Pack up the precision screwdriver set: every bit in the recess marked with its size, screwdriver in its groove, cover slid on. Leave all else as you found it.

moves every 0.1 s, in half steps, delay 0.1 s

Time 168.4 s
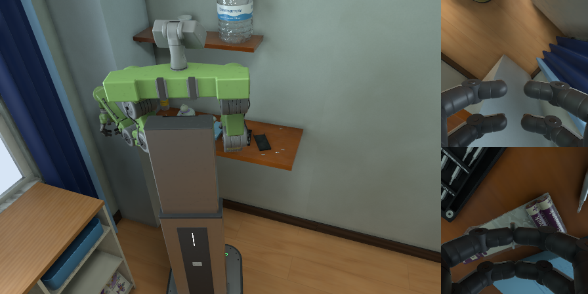C538 R502784656503597524419516444000t518492630i518506630m482506630r482494630e506742566 L339759621500600501405500470014t518515631i518486630m482486630r482515630e387724568

R613506498514574517500
R603512498514568517500
R570520498509548513500
R532524498504526507500
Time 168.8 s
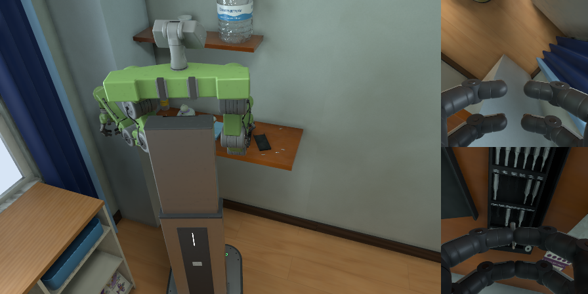C538 R530786657505595532400504504000t518492630i518506630m482506630r482494630e511744563 L339758621500600501405500470014t518515631i518486630m482486630r482515630e387724568

R509516496504510502500
hold
hold
hold
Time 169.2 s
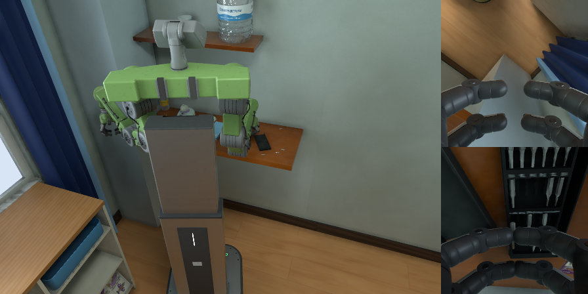C538 R534789657505594534401499516000t518492630i518506630m482506630r482494630e512745562 L339758621500600501405500470014t518515631i518486630m482486630r482515630e388724568

R500506500499498498500
R498512501
R500510500
R501506497
